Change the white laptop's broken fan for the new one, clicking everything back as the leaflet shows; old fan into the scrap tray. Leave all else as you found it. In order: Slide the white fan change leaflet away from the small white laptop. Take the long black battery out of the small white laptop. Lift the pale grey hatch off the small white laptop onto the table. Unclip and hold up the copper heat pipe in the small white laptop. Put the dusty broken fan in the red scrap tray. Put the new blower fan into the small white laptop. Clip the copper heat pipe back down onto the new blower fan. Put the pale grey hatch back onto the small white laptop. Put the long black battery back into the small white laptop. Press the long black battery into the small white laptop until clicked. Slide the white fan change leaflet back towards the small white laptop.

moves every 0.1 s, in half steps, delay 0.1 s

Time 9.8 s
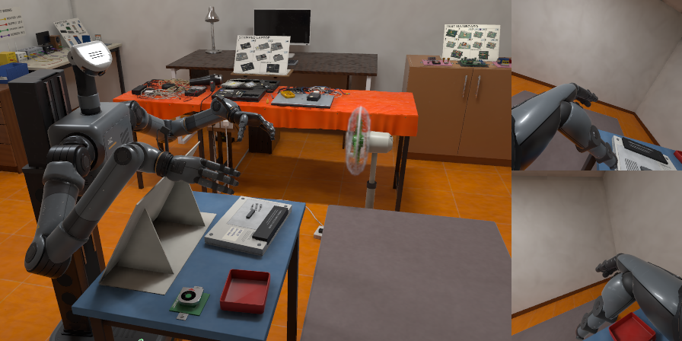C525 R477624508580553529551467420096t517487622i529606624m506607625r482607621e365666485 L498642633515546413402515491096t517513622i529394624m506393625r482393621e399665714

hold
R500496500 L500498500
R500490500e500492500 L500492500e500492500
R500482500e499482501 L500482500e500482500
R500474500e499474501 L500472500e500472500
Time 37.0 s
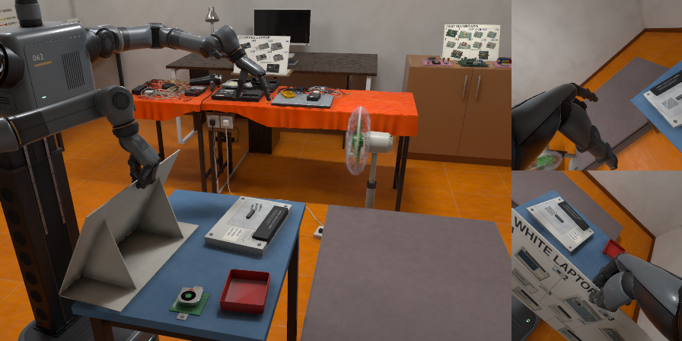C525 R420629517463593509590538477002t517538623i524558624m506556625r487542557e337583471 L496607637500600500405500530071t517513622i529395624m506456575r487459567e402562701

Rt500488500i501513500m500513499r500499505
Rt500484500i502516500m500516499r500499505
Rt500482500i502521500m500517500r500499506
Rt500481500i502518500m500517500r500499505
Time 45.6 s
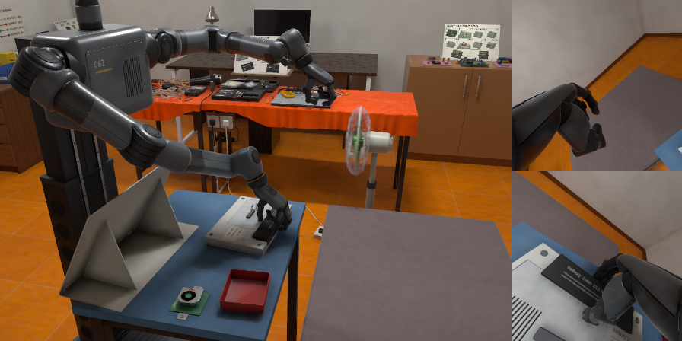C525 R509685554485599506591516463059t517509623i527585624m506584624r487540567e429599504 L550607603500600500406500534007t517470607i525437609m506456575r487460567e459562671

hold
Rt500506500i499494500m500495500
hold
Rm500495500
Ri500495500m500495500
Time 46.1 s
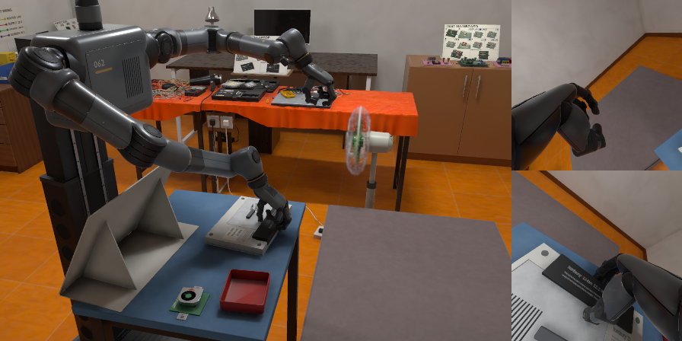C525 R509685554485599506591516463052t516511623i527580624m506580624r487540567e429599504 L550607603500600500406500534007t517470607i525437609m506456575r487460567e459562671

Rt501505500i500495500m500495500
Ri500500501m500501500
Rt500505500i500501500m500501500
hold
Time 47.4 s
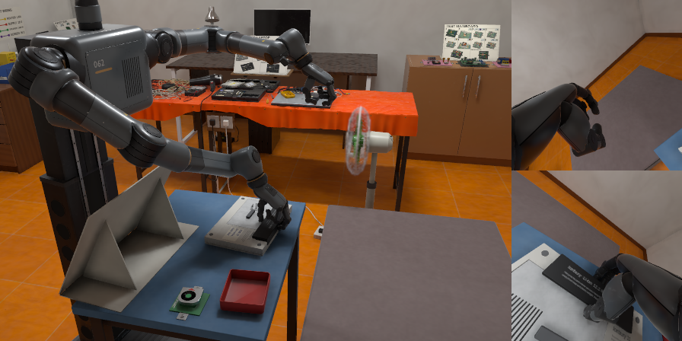C525 R509685554485599506591516463050t516513624i526579625m506579625r487540567e429599504 L550606603500600500406500534007t517470607i525437609m506456575r487460567e459562671

Rt504540488i499481496m500482494
R500500497t504538489m500483495r500500497
R500496497t504539488i498481496m500481494r500500497e504492496
R501490499r500500497e510486493
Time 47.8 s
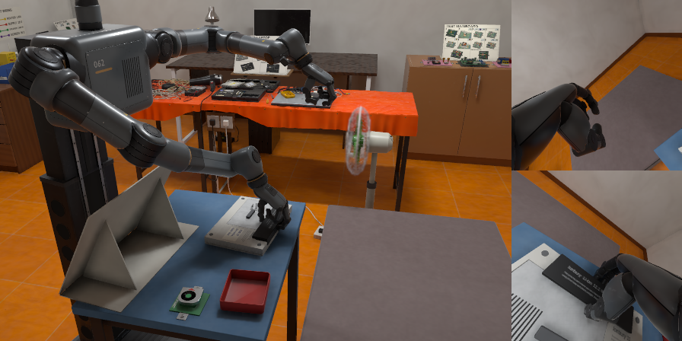C525 R508684554485599507591517463044t516516623i526577624m506577624r487540563e429598504 L550607603500600500406500534007t517470607i525437609m506456575r487460567e459562671

R501484499i498480496r500500497e511484488
R501476499r500500497e509482487
R500468500
R500468500r500501498
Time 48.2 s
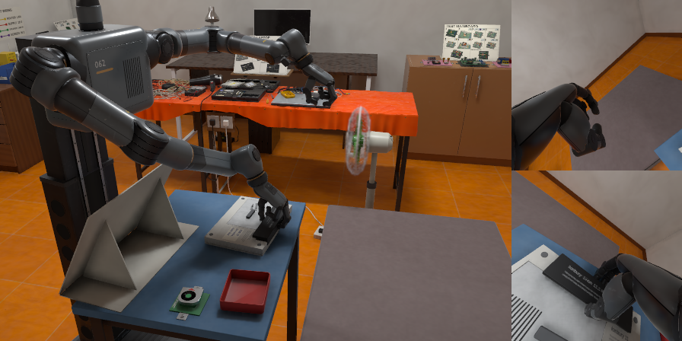C525 R509681554485599506591516463044t516517623i526577625m506577624r487540559e431595501 L550607603500600500406500534007t517470607i525437609m506456575r487460567e459561671

R499474501
R500478500
Rr500501499
hold
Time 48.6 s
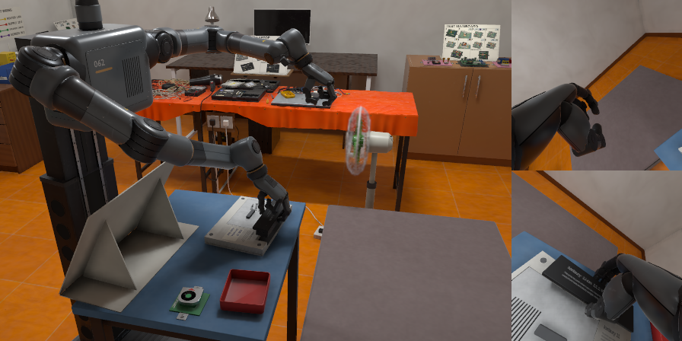C525 R509676554485599506591516463043t515517623i526577625m506577624r487541558e432593499 L550607603500600500406500534007t517470607i525437609m506456575r487460567e459561671

hold
R502474489500496500500r500501499
R506452473500490500500
R512442446500482497500
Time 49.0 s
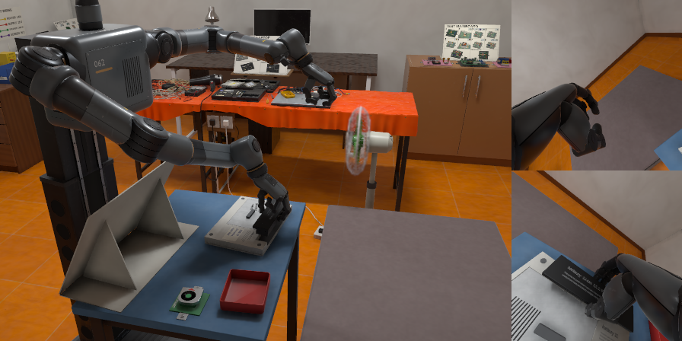C525 R509673552485599506592516465043t515517623i526577625m506577624r486542557e432591495 L550607603500600500406500534007t517470607i525437609m506456575r487460567e459561671

R513442425501476499500e496458417
R515440413501470499500e488452413
R513442413501468499500e482452417
R507448416501466499500e476452423
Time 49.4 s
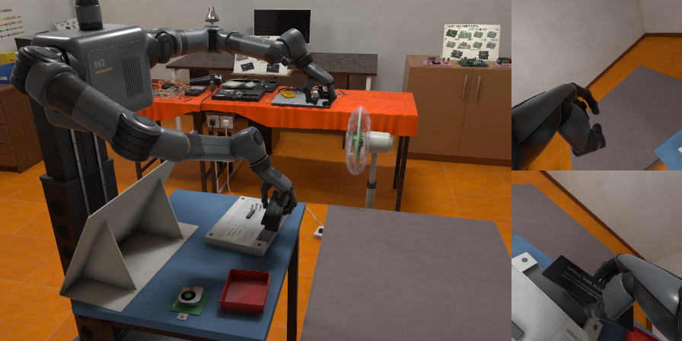C525 R512661536486599503598514484043t515517623i526577625m506577624r486543556e429582477 L550607603500600500406500534007t517470607i525437609m506456575r487460567e459562671

R500454421501464499500e472454430
R493462428501464499500e470458439
R488468437503466497500t506537489e468462446
R480476446503466497500e466468452
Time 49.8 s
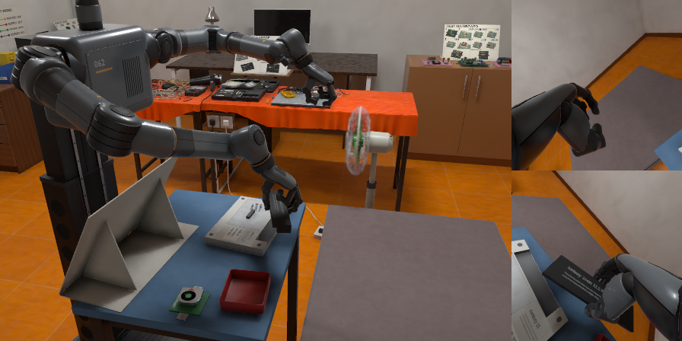C525 R512653521487599501599513507043t515517623i526577625m506577624r486543556e424575466 L550607603500600500406500534007t517470607i525437609m506456575r487460567e459561671

R473484453501466499500e467470459
R465492462501464499500e470470464
R461500469501464499500e473472470
R455506475501466499500
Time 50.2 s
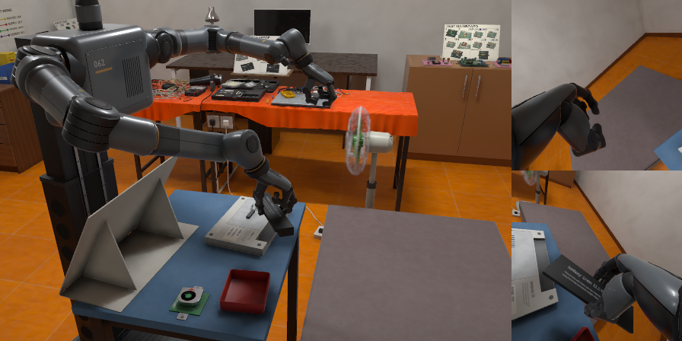C525 R505650510489599499592510537043t517517623i526577625m506577624r486543556e416567455 L550607603500600500406500534007t517470607i525437609m506456575r487460567e459562671

R450512481501466499500
R443520491501464499500
R436528498501464499500
R427538508501466499500
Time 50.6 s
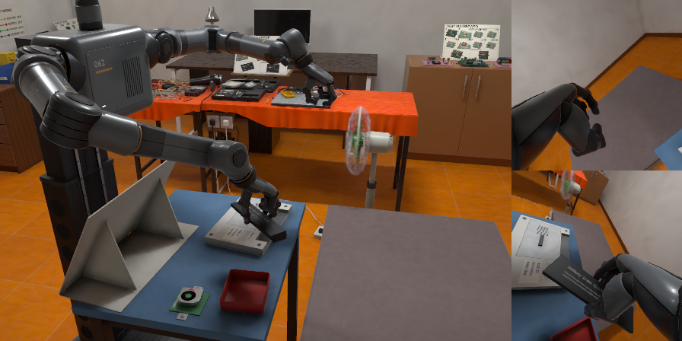C525 R494653506492600497579508560043t517517623i526577625m506577624r486543556e409564450 L550607603500600500406500534007t517470607i525437609m506456575r487460567e459562671

R423544518501466499500
R419552528500468500500e483510492
R419556531500472500500
R422560534501474499500
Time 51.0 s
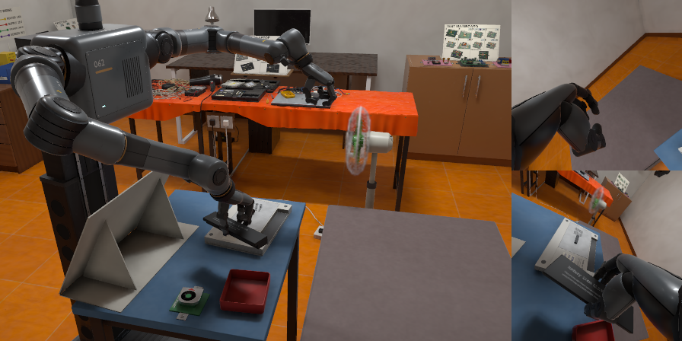C525 R479662510494600496564507576043t517517623i526577625m506577624r486543556e405566448 L550607603500600500406500534007t517470607i525437609m506456575r487460567e459562671

R429564532501476499500
R450572522501482501500
R473574511501490501500
R490558505
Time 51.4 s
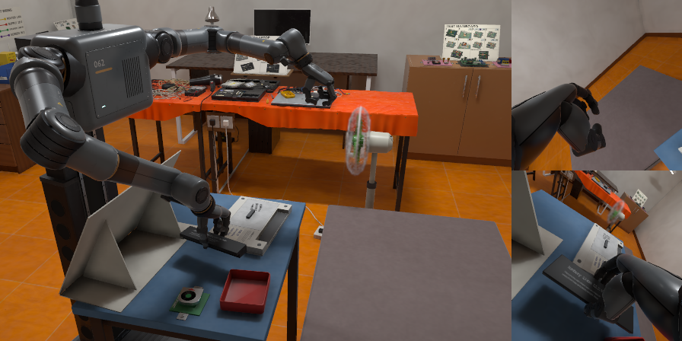C525 R464677516495600496550506586043t517517623i526577625m506577624r486543556e403574448 L550606603500600500406500534007t517470607i525437609m506456575r487460567e459562671

R496540502
R500522500
R500512500
R500504500
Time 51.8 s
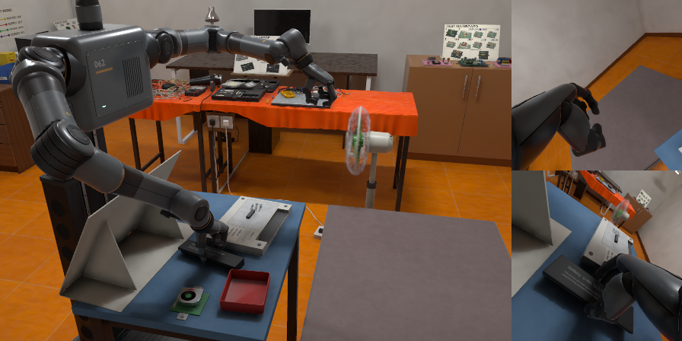C525 R463687517495600497549505587043t517517623i526577625m506577624r486543556e404580451 L550607603500600500406500534007t517470607i525437609m506456575r487460567e459562671

hold
hold
Rt503529493i499485497m500486496 L493518475500498500500
Rt501510499i500495499m500495499 L487536447
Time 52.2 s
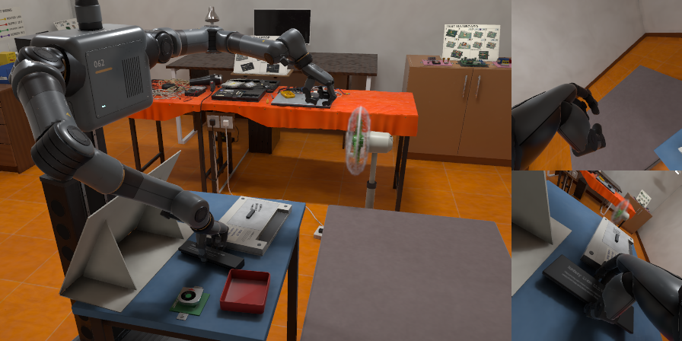C525 R463688517495600497549505587043t517517623i526577625m506576624r486543556e404580452 L550607603500600500406500534007t517470607i525437609m506456575r487460567e459562671

R499500499t500499500i500501500m500501500 L482550428499496499500
R499498499t500499500i500501500 L476560420499494499500
Rt500499500i500502500m500502500 L466566416500496497500
R500494500t500498500i500502500m500502500 L460568419500496497500
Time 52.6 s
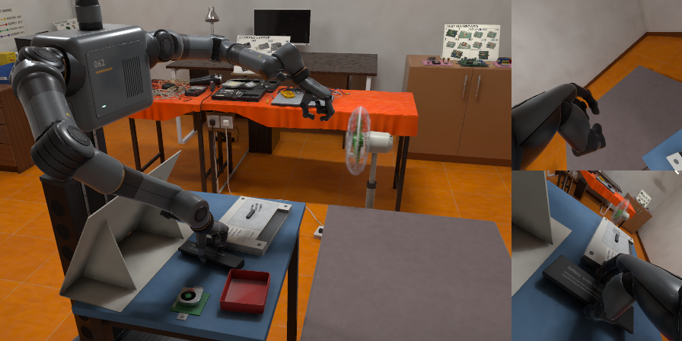C525 R463687517495600497549505587048t517514624i526579625m506578625r486543556e404580451 L545619587500600500405500530007t517470607i525437609m506456575r487460567e465575665

R500474500t500494500i501505500m500505500r500499502 L454572427499494499500
R503454497500500497500t500493500i501507500m500507500r500499505 L448574435499494499500
R511438485501508496500t500496500i500504500m500504500r500498506 L441576445500494497500
R520432470504518496500i500501500r500498506 L432576456500494497500
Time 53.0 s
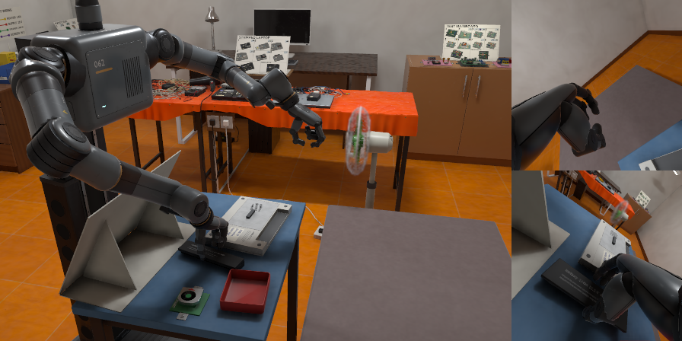C525 R463682517496600497549505587057t516510624i527583625m506583625r487542558e403578450 L536632573502600500404502527007t517470607i525437609m506456575r487460567e466586659

R532446454507526493500t500501500r500499505 L425576466499496499500
R539466446510530490500r500500504 L423576474499496499500
R542476443510532490500 L417574486500494497500
R543478442508532488500 L414572499500494497500e455532507
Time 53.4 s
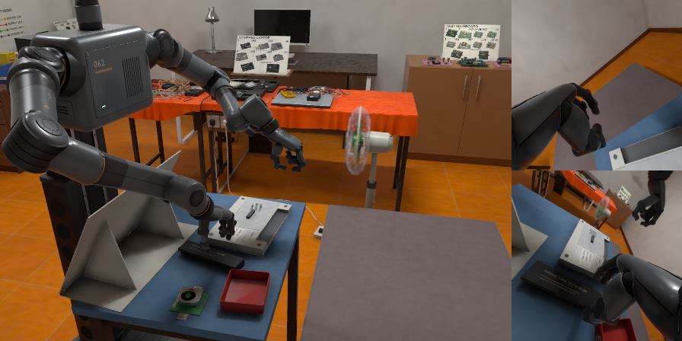C525 R470671508501600501564498577059t517509624i527584625m506585625r487540565e394573445 L520649565503600499403503523007t517470607i525437609m506456575r487460567e460598655

R545478443509532487500 L413568512499496499500e451520517
R543476442509532487500 L413566520500496500500e446518520
R542478443508532488500 L423572521500496500500e448518515
R538480448507530490500 L440576518e455518507
